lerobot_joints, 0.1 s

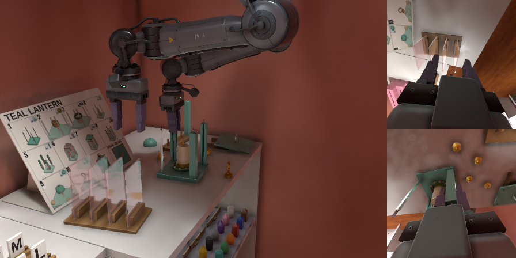R joints -3 4 -36 83 -12 -81 32, 306 -35 139, -5 -2 -100, 26 -96 0, 23. L joints -38 -4 2 125 33 -87 -111, 200 290 245, 0 0 -100, -96 -28 0, 56. Torso joints 786. Base. Camera -463 950 522, 55 -78 -30, -82 -57 0
{"right_j1.pos": -3.3, "right_j2.pos": 3.5, "right_j3.pos": -36.3, "right_j4.pos": 83.4, "right_j5.pos": -11.6, "right_j6.pos": -81.2, "right_j7.pos": 32.4, "right_grip.pos": 25, "left_j1.pos": -37.8, "left_j2.pos": -4.1, "left_j3.pos": 2.2, "left_j4.pos": 125.3, "left_j5.pos": 33.1, "left_j6.pos": -86.7, "left_j7.pos": -110.9, "left_grip.pos": 60, "t1.pos": 786.2, "forward.pos": 0.0, "left.pos": 0.0, "turn_left.pos": 0.0}

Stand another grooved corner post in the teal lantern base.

{"right_j1.pos": -2.7, "right_j2.pos": 3.4, "right_j3.pos": -36.6, "right_j4.pos": 81.4, "right_j5.pos": -11.3, "right_j6.pos": -79.5, "right_j7.pos": 32.4, "right_grip.pos": 12, "left_j1.pos": -37.7, "left_j2.pos": -4.1, "left_j3.pos": 2.3, "left_j4.pos": 125.2, "left_j5.pos": 33.0, "left_j6.pos": -86.8, "left_j7.pos": -110.9, "left_grip.pos": 60, "t1.pos": 786.2, "forward.pos": 0.0, "left.pos": 0.1, "turn_left.pos": 0.0}
